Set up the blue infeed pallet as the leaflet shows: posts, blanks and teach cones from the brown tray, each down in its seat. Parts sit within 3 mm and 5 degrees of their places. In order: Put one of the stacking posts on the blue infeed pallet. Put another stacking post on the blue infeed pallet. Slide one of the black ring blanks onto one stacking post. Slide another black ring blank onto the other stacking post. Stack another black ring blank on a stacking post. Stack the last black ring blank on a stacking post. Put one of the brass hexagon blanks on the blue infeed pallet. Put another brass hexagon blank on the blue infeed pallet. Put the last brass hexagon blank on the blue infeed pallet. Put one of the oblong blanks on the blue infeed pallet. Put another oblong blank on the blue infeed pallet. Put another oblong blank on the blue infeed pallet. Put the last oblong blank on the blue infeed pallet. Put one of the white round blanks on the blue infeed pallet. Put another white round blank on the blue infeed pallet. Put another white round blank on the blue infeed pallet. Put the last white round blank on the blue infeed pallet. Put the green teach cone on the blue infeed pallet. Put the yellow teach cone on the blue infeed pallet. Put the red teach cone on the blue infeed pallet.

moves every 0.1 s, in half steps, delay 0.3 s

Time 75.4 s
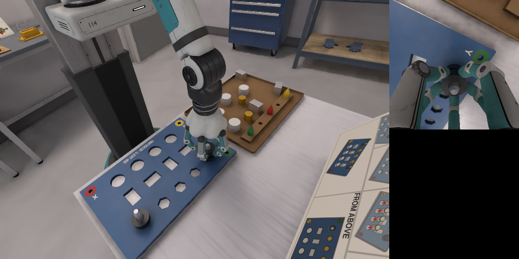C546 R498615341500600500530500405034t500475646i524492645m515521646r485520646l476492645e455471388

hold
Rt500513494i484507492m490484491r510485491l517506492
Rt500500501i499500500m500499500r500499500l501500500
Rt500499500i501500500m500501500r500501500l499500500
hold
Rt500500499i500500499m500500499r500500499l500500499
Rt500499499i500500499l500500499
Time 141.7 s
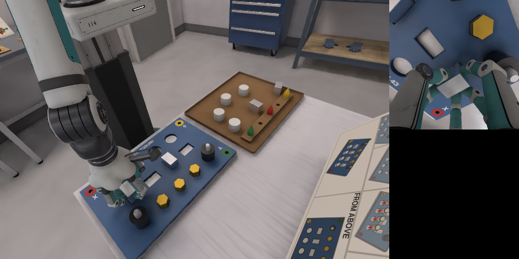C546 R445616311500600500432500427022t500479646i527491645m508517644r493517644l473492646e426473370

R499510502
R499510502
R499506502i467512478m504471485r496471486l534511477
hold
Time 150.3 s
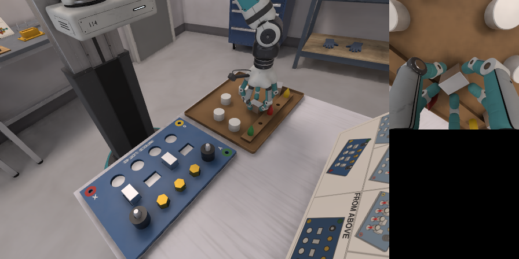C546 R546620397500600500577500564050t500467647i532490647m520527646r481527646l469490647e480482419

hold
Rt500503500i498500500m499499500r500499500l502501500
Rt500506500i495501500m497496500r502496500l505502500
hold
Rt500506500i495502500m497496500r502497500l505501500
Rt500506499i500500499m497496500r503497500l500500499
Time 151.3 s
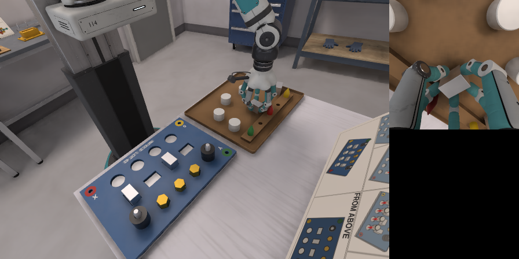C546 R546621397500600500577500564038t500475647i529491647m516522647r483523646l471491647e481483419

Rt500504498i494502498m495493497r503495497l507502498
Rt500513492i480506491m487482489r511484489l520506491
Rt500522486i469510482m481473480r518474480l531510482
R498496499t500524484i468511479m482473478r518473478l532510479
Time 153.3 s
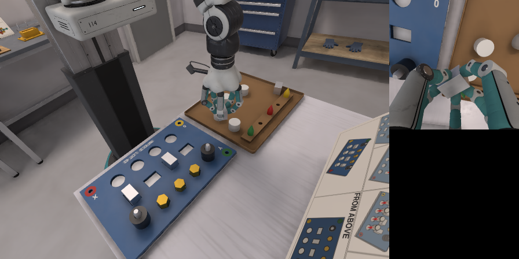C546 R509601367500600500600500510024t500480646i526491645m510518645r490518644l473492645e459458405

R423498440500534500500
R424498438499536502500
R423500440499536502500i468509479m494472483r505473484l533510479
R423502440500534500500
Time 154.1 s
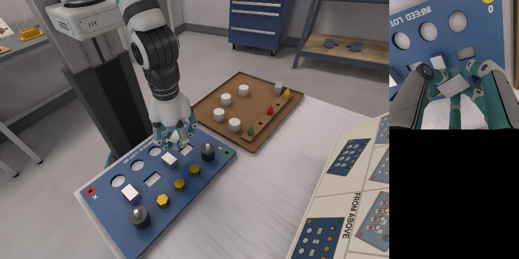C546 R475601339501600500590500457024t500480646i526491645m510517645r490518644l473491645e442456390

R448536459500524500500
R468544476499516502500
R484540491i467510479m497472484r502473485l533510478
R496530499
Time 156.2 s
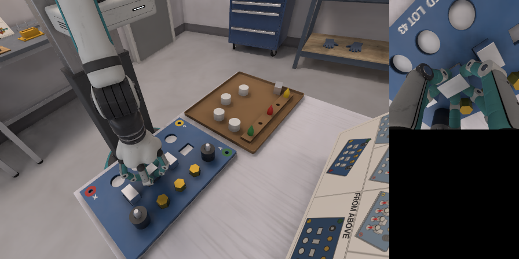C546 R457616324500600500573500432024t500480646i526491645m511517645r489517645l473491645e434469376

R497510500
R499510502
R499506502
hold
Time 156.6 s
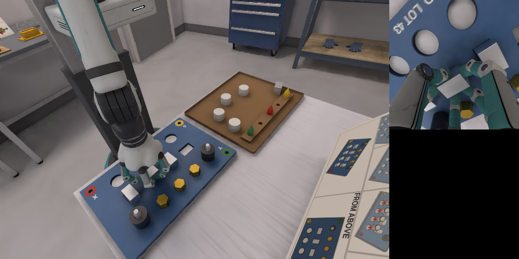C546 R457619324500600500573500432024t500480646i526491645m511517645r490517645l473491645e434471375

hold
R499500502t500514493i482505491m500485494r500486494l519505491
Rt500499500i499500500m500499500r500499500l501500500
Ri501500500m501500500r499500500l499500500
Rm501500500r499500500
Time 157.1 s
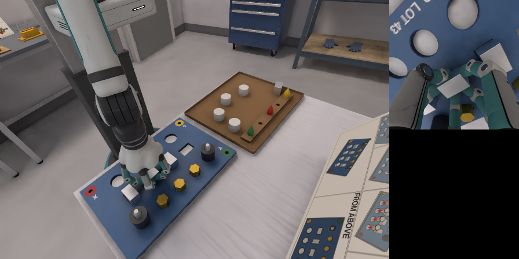C546 R457620324500600500573500432024t500480646i526491645m511517645r490517645l473491645e434472374

Rt500500499m501500500r499500500
Rt500499500i500500499m501500500r498500500l500500499
Rt500495500i504498500m504504500r496504500l496498500
Rt500489500i508497500m508508500r492508500l492497500
Ri509497501m509509500r491508501l492497501
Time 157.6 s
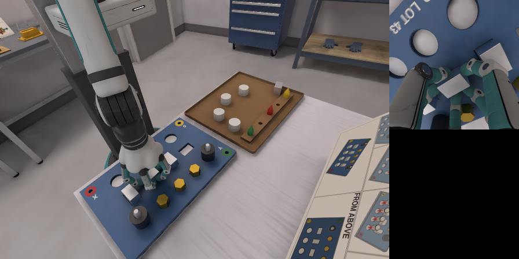C546 R457620324500600500573500432028t500477646i529490646m511519646r489519645l471491646e434472374

Rt500494500i505499501m506505501r494505501l495498501
Rm502502501r498502501l496499501
Ri503500501l496499501
Ri503500501l496499501
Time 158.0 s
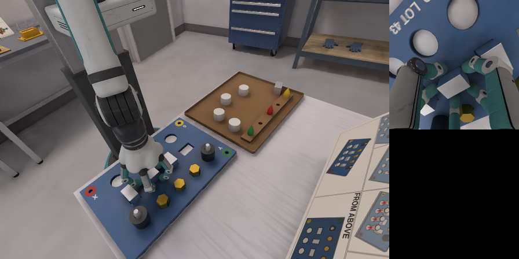C546 R457620324500600500573500432048t500467646i534488646m518526646r482526646l466489646e434472374

hold
R499492502i504500501l496499501
R499480502
R500462503
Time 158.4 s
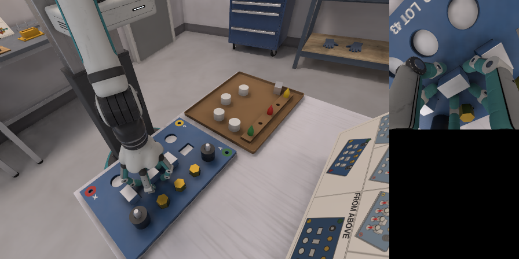C546 R457620324500600500573500432051t500467646i535488646m519527647r481527646l464488646e434472374

R502446504i499500500l501501500
R516442515i497500500l503501500
R536452535500498500500i496501499l504501499
R556462549500496500500i496501499l504501499
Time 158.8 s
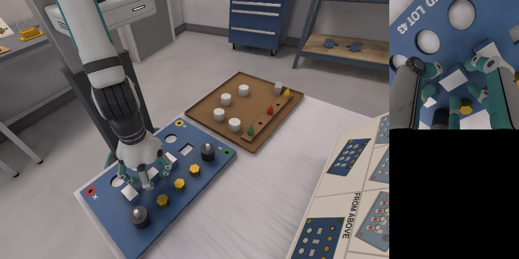C546 R458615324500600500573500432050t500467646i538488647m519527647r481527646l461487647e434469376

R570474560500494500500i496501500l504501500
R577482568501494498500l504501500
R578488569501494498500l503501500
R578494569500494500500
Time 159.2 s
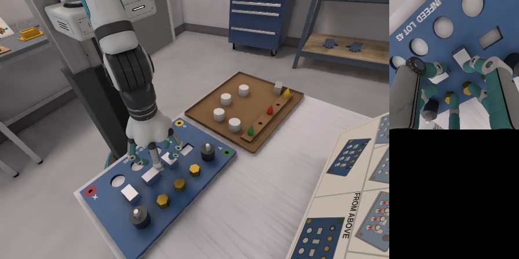C546 R465606331500600500574500433050t500467646i535489646m519527647r481527646l464488647e436460383

R578496569500494500500
R577498568501494498500
R577498568501494498500
R577498568501494498500
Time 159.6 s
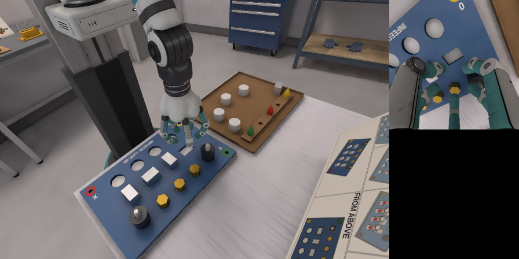C546 R485603348499600499578500437050t500467646i532490647m519527647r481527646l468489647e446457392

R578498569501494498500
R577498568501494498500
R578498566501494498500
R577498568500496500500
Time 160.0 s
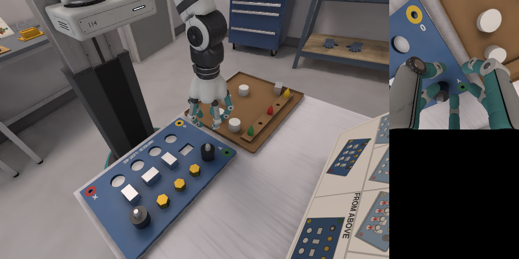C546 R501603361500600500580500440050t500467646i532490647m519527647r481527646l468489647e455458400

R577498568500496500500
R578498566501494498500
R577498568501494498500
R577498568500494497500
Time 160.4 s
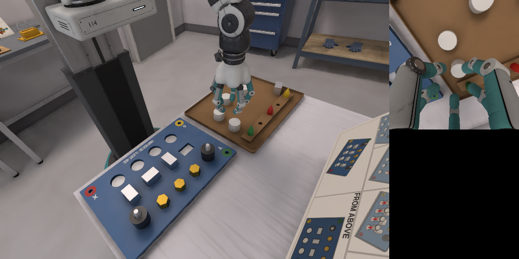C546 R521603379499600500583500444050t500467646i532490647m519527647r481527646l468489647e464460409

R577498568501494498500
R577496568501494498500
R577498568501494498500
R577500568501494498500
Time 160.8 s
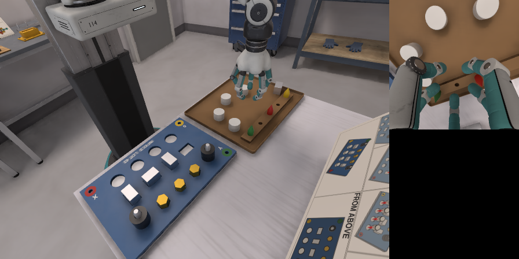C546 R539603394500600499585500448050t500467646i532490647m519527647r481527646l468489647e472465418

R578502566500494500500
R576506565498494499500
R574514565500494497500
R562522557
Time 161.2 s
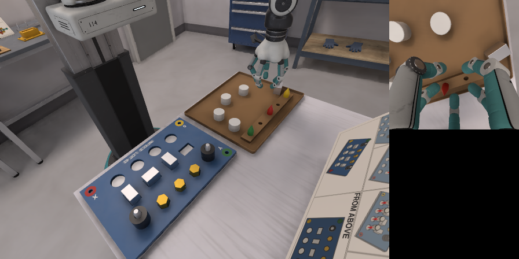C546 R557603409500600500588500452050t500467646i532490647m519527647r481527646l468489647e479474426

R544532541501496498500
R526536522
R508532509
R499520502
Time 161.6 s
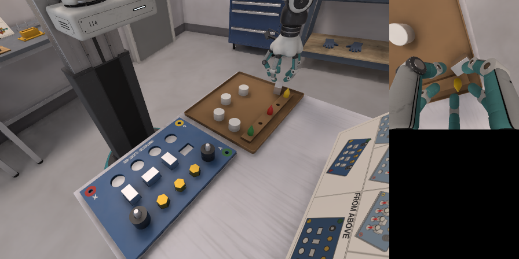C546 R572608422500600499589500455050t500467646i532490647m519527647r481527646l468489647e486488434

hold
R497500500
hold
hold
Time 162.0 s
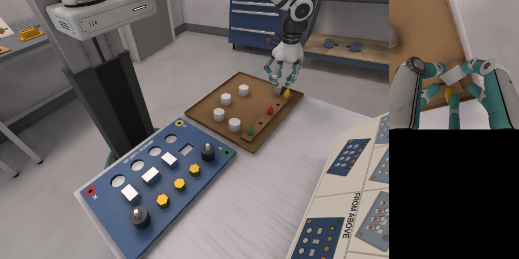C546 R575614424500600500590500456050t500467646i532490647m519527647r481527646l468489647e488497435

hold
hold
R495496496
hold
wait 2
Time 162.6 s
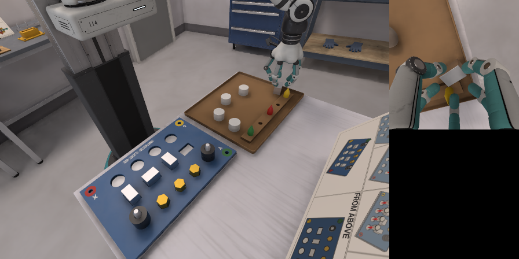C546 R575614425500600500590500456050t500467646i532490647m519527647r481527646l468489647e488497435

R494504501
R494514501
R496522502
R497526500500498500500
R497522500
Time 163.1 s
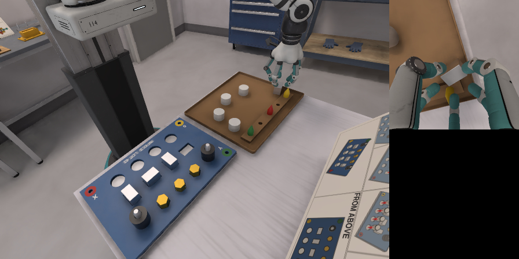C546 R574615424500600500590500456050t500467646i532490647m519527647r481527646l468489647e488497435

R496516499
R497506500
hold
hold
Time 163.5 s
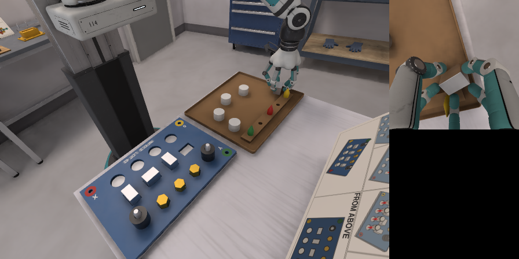C546 R574620424500600500590500457050t500467646i532490647m519527647r481527646l468489647e489502435

R496498499
Rt500501500i498501500m499498500r500499500l501501500
Rt500504500i495502500m497496500r502496500l505502500
Ri495502500m497496500
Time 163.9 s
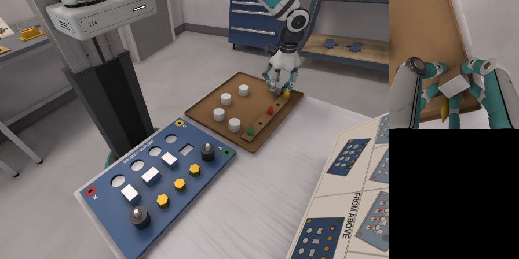C546 R574622424500600500590500457050t500467646i532490647m519527647r481527646l468489647e489503435

Rt500504500i495502500m497496500r502496500l505501500
Rt500504500i499500499m497496500r502496500l501500500
Rt500504500i500500499m497496500r502496500
Rt500504500m497495499r503496500l500500499
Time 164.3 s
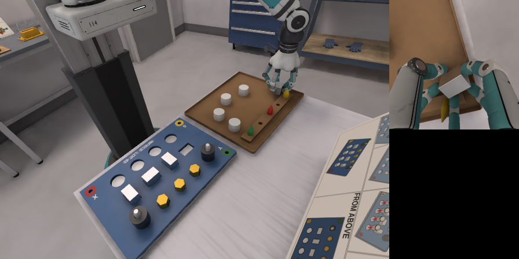C546 R574622424500600500590500457044t500470646i529491647m517524647r482525646l471491647e489503435

Rt500504500m500500499r503496500
R497498500t500504501r500501500
Rt500504500r499501500
Rt500505500
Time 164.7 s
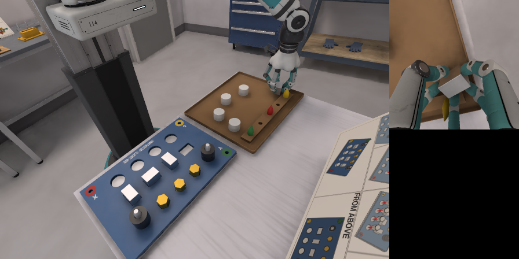C546 R574622424500600500590500457035t500474646i529491647m515521647r485521647l471491647e489503435

Rt500501499i498500499m500499500r501498499
Rt500509495i485504494m492489494r509487493l514504494
Rt500518489i473508486m484478486r517476484l527508486
R497494500t500524485i467511479m481473479r520472477l533510479
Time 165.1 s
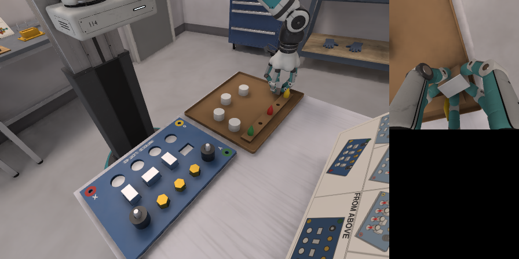C546 R574622424500600500590500457033t500478647i529491647m515521646r485521647l471491646e489503435

R497482500m485476481r517474479
R496468499m490477484r511475482
R487454490500502500500i468510479m493477486r507475484
R471450478m494477486r507474484
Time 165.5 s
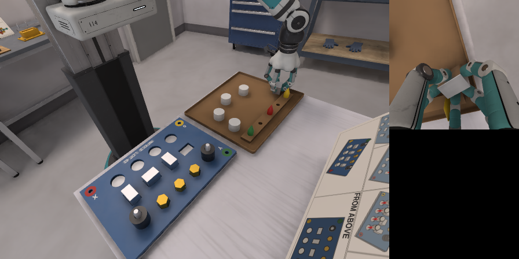C546 R574622424500600500590500457025t500480646i527491646m510518644r490518645l473492645e489503435

R449456462500504500500m495476486r506474484l532509480
R428466446500506500500
R417476438500508500500t500524485m496475486r505473484
R414484435500508500500
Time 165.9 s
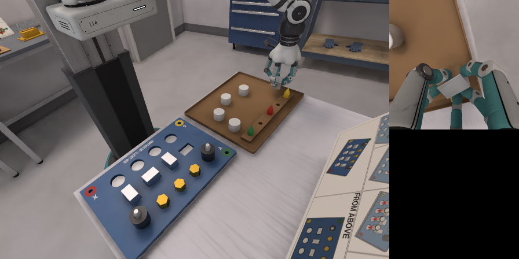C546 R571613422500600500590500456022t500480646i527492645m507518643r494518643l473492645e487493434

R414492435500508500500t500524484i467510479m498475486r503473484
R415494434500508500500
R415496434500508503500m499475486r502472484l532510479
R414496435500508503500
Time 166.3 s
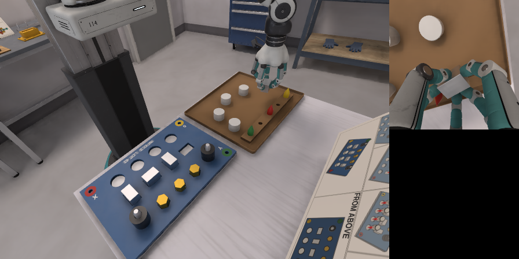C546 R554608409501600500587499451022t500480646i527491645m507517643r493517643l473492645e480476427

R414498435500506500500t500524485i467511478m500474487r501472485l533510479
R412498434500506500500
R413498432499508502500m501474487r499472485
R415496434499508502500
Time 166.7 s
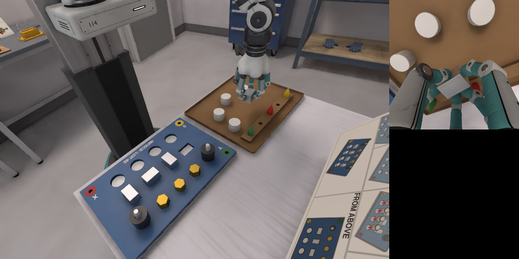C546 R536608394500600500584500446022t500480646i527491645m507517643r493517643l473492645e473468418

R414496435500508500500m503474487r498471485l533510478
R414498435500508500500
R414498435499508502500m504474488r497471486l533511478
R415498434499508502500
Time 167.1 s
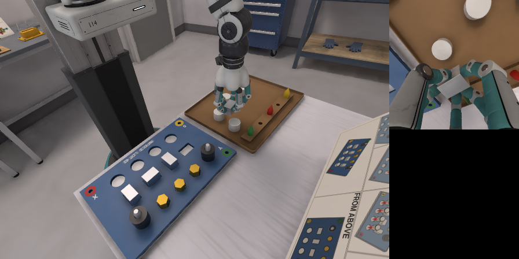C546 R517608379500600500581500441022t500480646i527491645m508517643r493517644l473492645e465462409

R415502434500508500500t500524484i466512477m505473488r496471486
R415508436500506500500
R426514445499506502500
R442520457499506502500
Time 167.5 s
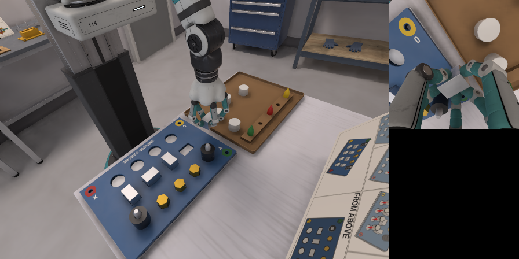C546 R498608364500600500577500436022t500480646i527491645m508517643r492517644l473492645e456459400

R466524475
R486522489
R494512498
R497502500
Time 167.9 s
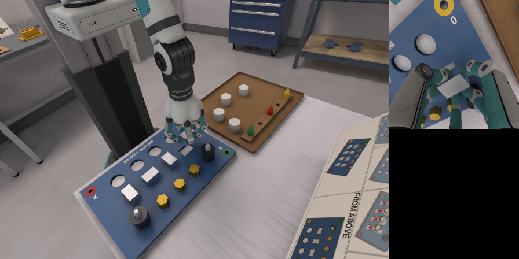C546 R484611353500600500574500433022t500480646i527491645m508517643r492517644l473492645e448461391

hold
Ri466511476m506474488r496471486l534510477
hold
hold
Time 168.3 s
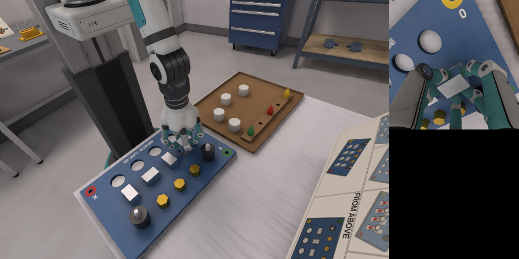C546 R480615350500600500574500433022t500480646i527491645m508517643r492517644l473492645e448463389

R499498502
R500498503
hold
Rr495472487
R498498499
hold
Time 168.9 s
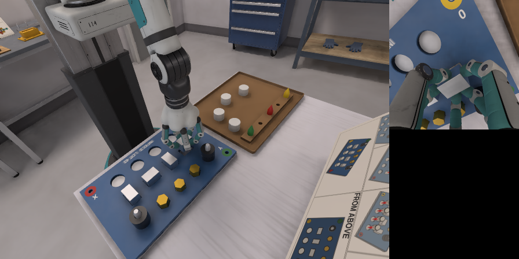C546 R481615350500600500574500433022t500480646i527491645m508517643r492517644l473491645e449463389

R498500499
R500506497
R501510496
R500508497
R500506500
R499508502
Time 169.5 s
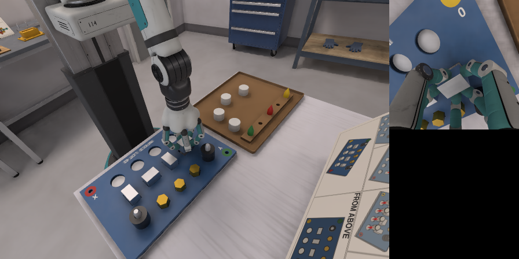C546 R481617350500600500574500432022t500480646i527491645m508517643r492517644l473491645e449464388

R497510500t500525484i465510476m506475489r495473487l535509476
R497512500
R499508502l534509477
R499502502
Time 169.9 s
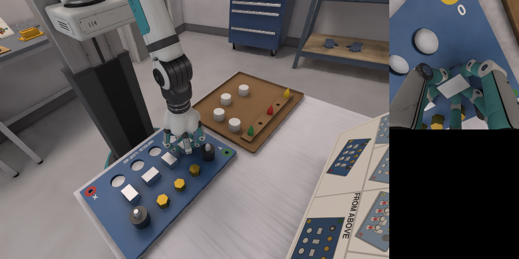C546 R481619350500600500574500432022t500479646i527491645m508517643r492517644l473491645e450466387

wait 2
R497500500t500513493i481506491m499489496r501487495l519505491
Rt500499500i499500500m500499500r500499500l501500500
Ri501500500m501500500r499500500l499500500
Rm501500500r499500500
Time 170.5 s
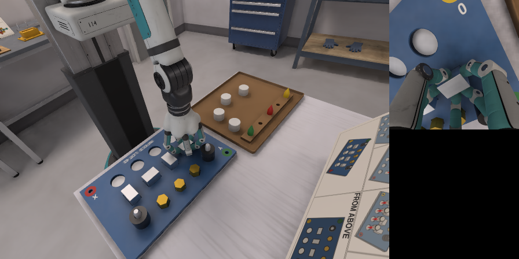C546 R481620350500600500574500432022t500480646i527491645m508517643r492517644l473491645e450468387

Rt500500499i500500499m502500499
Rt500499500m502500500r498500500l500500499
Rt500495500i504498500m505504500r495504500l496498500
Rt500489500i507497500m509507501r490508500l492497500
Rt500490500i508497501m510508502r489509501l491497501
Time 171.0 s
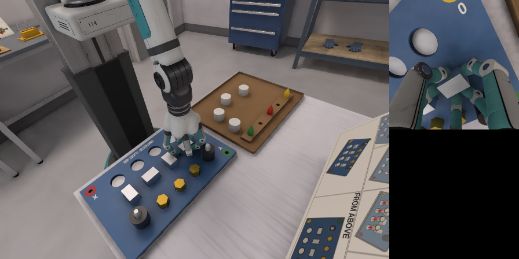C546 R481620349500600500574500432026t500477646i529491646m508519644r492519645l471491646e450468387

Rt500494500i504499501m507505502r493505502l495498501
R497492500i500500501m503502502l495499502
R497480500i498501500r499500501
R498466499i497501500l496499501
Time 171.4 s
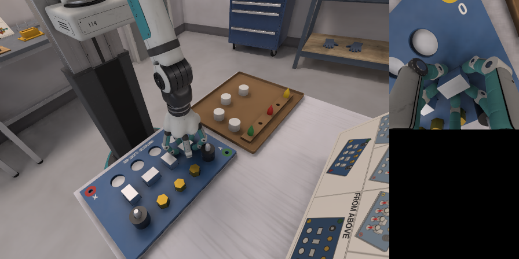C546 R481621350500600500574500432044t500468646i535488646m516524645r484525645l467489645e450468387

R500456500i497501500l499500500
R508458513i497501500l502501499
R520470533l504501499
R536482552l504501500
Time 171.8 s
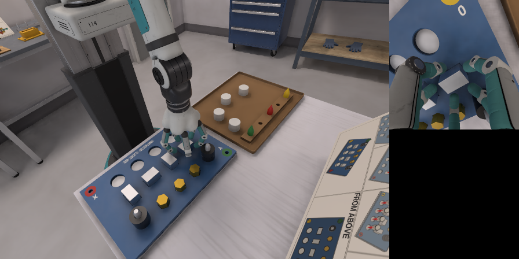C546 R481618350500600500574500433050t500466646i535488647m519527646r481527646l463488647e449465388

R550490567l504501500
R555496576l503501500
R557498580l503501500
R557500580
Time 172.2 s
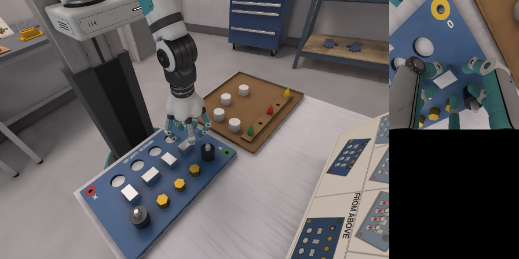C546 R486610356500600500574500432050t500466646i532489647m519527647r481527646l465489646e450459394

R558502579
R553506572
R545512564
R531516546
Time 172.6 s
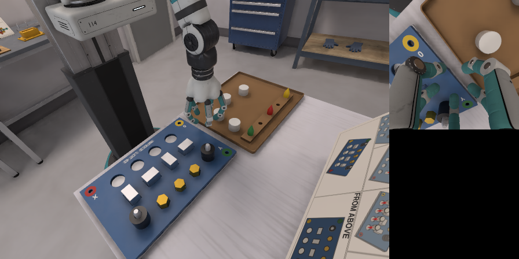C546 R497610371500600500574500432050t500466646i532489647m519527647r481527646l468489646e458458404

R516518525
R506516509
hold
hold
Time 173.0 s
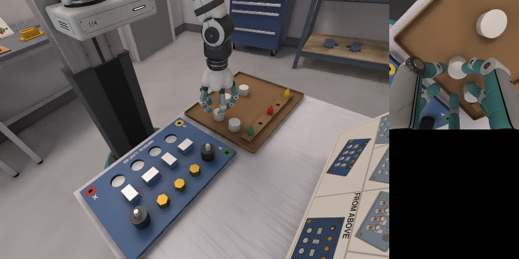C546 R509613388499600500574500432050t500466646i532489647m519527647r481527646l468490647e465461412

hold
hold
R497510500
R496522502
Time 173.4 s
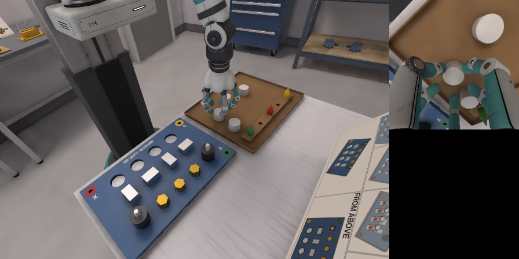C546 R510615389500600500574500432050t500466646i532489647m519527647r481527646l468490647e467463412

R497528500
R498526499
R496514499
hold
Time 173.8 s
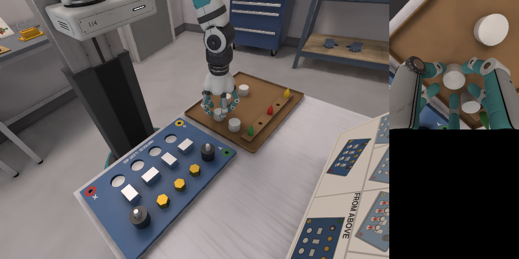C546 R510618389500600500574500432050t500466646i532489647m519527647r481527646l468490647e468465411

R497498500
hold
Ri499501500m499498500r501499500l502501500
Rt500504500i496502500m497496500r502496500l505502500
